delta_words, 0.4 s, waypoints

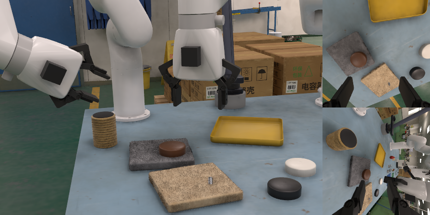R -151 172 826, 77 48 43, 48 -87 11, 47. L 70 211 805, 0 100 1, 92 0 -39, 89. Camera 354, -1 27 96, 100 4 0

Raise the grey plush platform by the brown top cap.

R right 29 down 16 away 10 tipaway 7 ccw 2 tipright 28 L left 58 down 54 away 26 cw 9
